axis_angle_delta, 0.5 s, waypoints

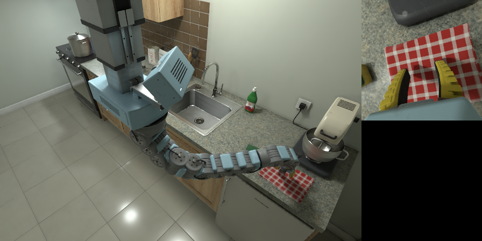R 597 577 948, 1 42 -91, 100 -3 0, 61. Base. Camera 674 -359 1982, -53 53 -66, 71 70 -1

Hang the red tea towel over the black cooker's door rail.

position: 0.0 0.0 -2.4; rotation: 0.72 -0.59 -0.36 0.4; gripper: 6.0
base: 0.0 0.0 0.0
